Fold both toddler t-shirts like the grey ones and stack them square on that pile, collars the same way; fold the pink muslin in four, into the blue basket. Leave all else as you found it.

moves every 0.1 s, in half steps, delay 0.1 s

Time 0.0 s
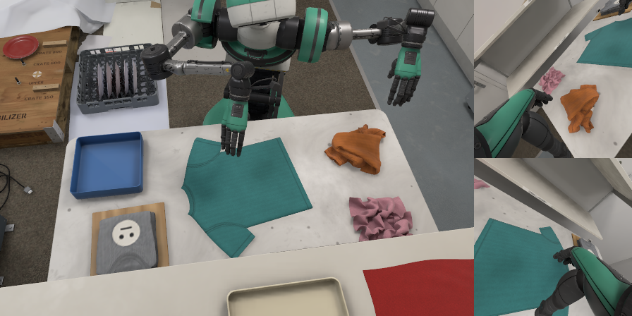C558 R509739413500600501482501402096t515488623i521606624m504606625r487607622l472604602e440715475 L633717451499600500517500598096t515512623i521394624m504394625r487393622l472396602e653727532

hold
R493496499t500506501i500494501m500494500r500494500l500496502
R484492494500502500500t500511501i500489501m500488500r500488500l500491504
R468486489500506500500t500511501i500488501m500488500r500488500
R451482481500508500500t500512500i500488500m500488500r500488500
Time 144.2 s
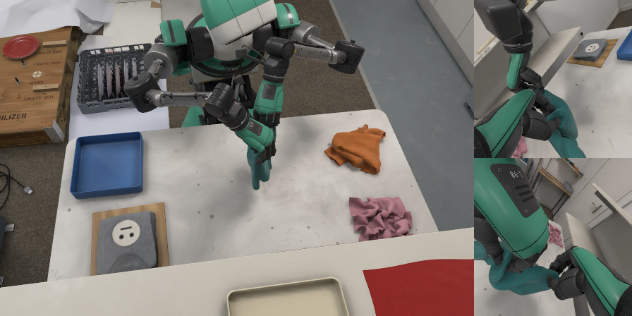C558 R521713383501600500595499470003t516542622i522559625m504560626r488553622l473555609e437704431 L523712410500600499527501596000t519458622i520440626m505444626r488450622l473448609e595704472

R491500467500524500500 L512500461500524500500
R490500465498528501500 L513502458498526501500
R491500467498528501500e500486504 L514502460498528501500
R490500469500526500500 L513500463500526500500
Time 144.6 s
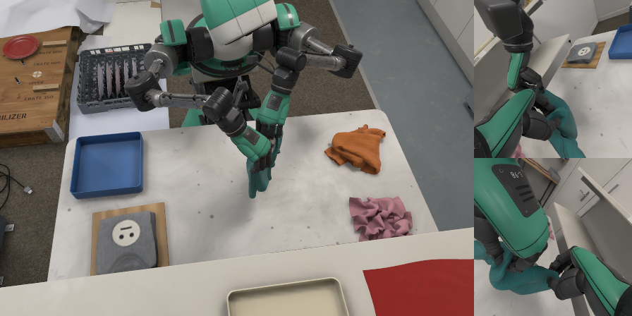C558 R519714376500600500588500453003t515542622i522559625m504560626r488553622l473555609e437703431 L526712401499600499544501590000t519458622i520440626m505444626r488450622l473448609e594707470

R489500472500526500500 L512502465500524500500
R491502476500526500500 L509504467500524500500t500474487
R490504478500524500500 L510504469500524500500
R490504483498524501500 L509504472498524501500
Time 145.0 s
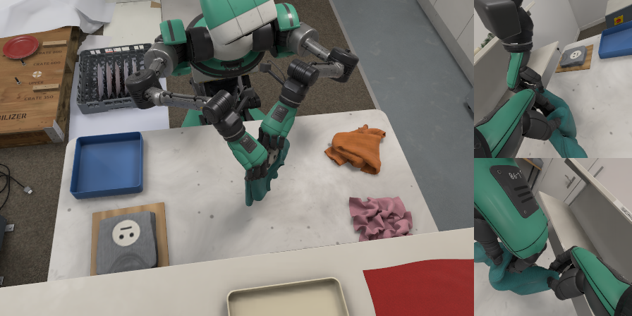C558 R517714370500600500577500437003t515542622i522559625m504560626r488553622l473555609e438701431 L529713393499600500561500579000t519457622i520440626m505444626r488450622l473448609e590709467

R490504485498522501500 L508504474498522501500i500522491
R491504486500522500500 L507504477500520500500l500501500
R490506489500522500500 L508504479500520500500
R492506493498520501500 L508506479499520498500
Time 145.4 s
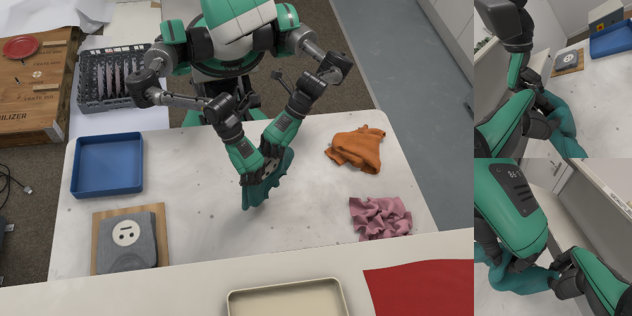C558 R515716366500600500565500424002t514542622i522559625m504560626r488553622l473555609e437701432 L530714388499600500573501568000t520457623i520440626m505444626r488450622l473448609e586709465

R493506494498518501500 L505506482499520498500
R493506494500518500500 L504506485500518500500
R492508497500518500500 L505508487500516500500
R493508499500516500500 L505508487500516500500
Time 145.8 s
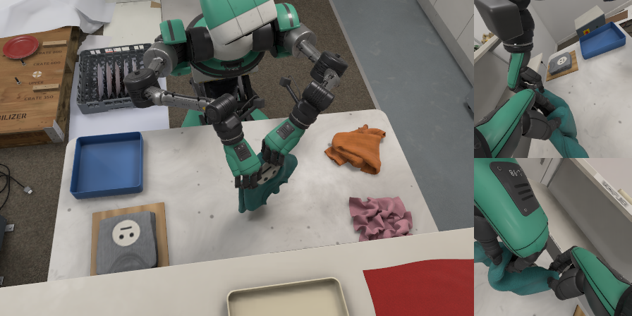C558 R513717365500600500554500416002t514542622i522559625m504560626r488553622l473555609e437700432 L532716384499600500582501557000t520457623i520440626m505445626r488450622l473449609e581709462

R493508499500516500500 L503508488498516501500
R494510501500516500500e493494503 L502510490498516501500
R494510501500514500500 L503512492500514500500
R495510503500514500500 L501512493500512500500
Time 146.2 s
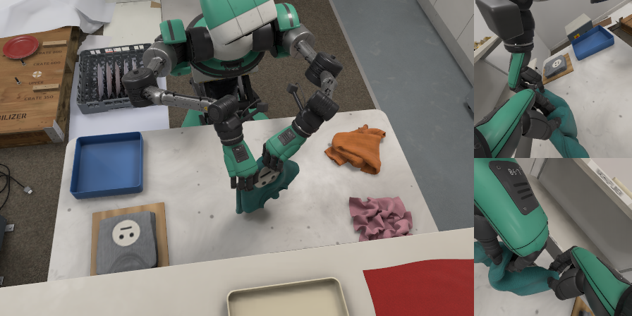C558 R512720365500600499544500410002t514543622i522559625m504560626r488553622l473555609e435700432 L533718381499600500588501547000t520457623i520440626m505445626r488450622l473449609e576708461

R495512503500512500500 L502512495499512498500
R495514504500512500500 L500512496499512498500
R494516505500512500500 L500514496500512500500
R494520507500510500500 L500520500500510500500
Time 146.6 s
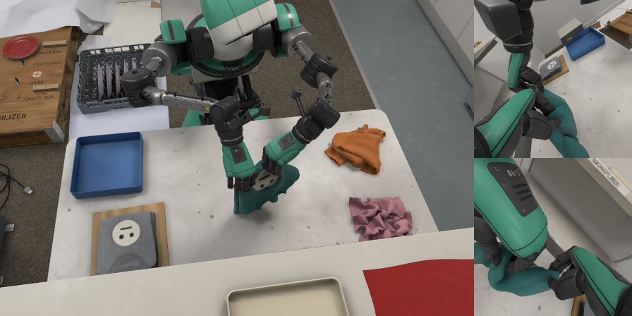C558 R511723365500600499535500406002t514543622i522559625m504560626r488553622l473555609e434700432 L533721379499600500592501538000t521457622i520440626m505445626r488450622l473449609e572708460

R493532514500510500500 L501532506500510500500
R494546520500510500500 L500544513500510500500
R494552525500508500500 L496552520502508499500e539540508
R495552527 L496552524
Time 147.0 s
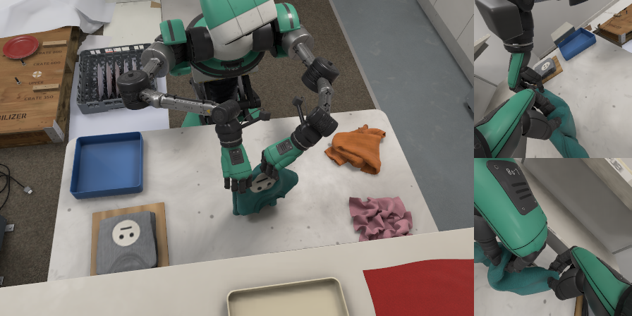C558 R510731368500600499528499404002t514543622i522559625m504560626r488553622l473555609e430703432 L532729381499600500595501531000t521457622i520440626m505445626r488450622l473449609e574713459

R493548528501502502500e474510506 L495548527500502500500
R491544528 L494546529
R492540530 L492542530
R491542533 L491542533
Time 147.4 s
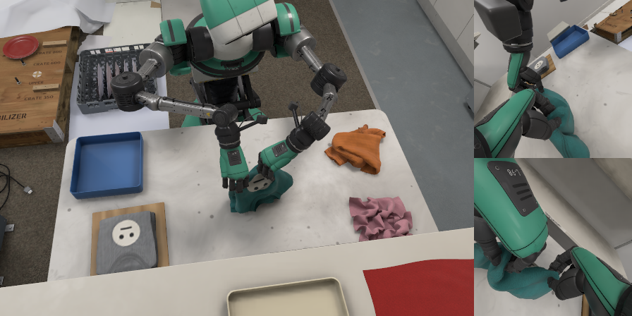C558 R508741374499600499526499404002t514543622i522559625m504560626r488553622l473555609e424706433 L531740387499600499595501530000t521457622i520440626m505445626r488450622l473449609e583722462

R491540533 L491540533
R489540534 L490540536
R489538534 L490538536
R490538536 L490538536
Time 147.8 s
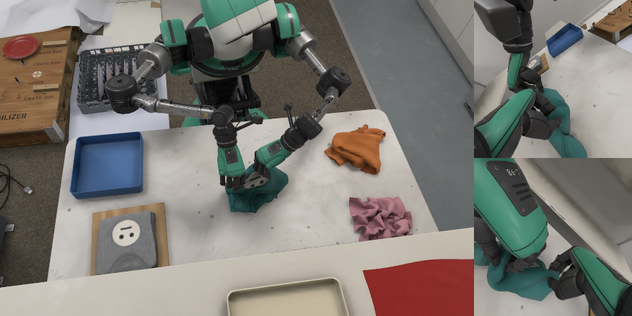C558 R506750382500600499527500404002t514543622i522559625m504560626r488553622l473555609e419710434 L529749394499600500595501530000t521457622i520440626m505445626r488450622l473449609e590730466

R490538536 L490536536
R490538536 L491536537
R490536536e482504509 L491536537
R489536536e480506509 L489536538
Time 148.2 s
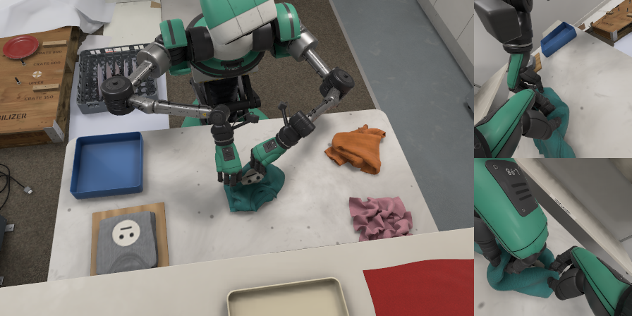C558 R503760390500600500527500404002t514543622i522559625m504560626r488553622l473555609e413713436 L526758403499600499595501530000t521457622i520440626m505445626r488450622l473449609e596738471

R489530534 L490532536
R490526531 L492526530
R493520523 L493518523e512506512
R496512515 L496514515e508502507
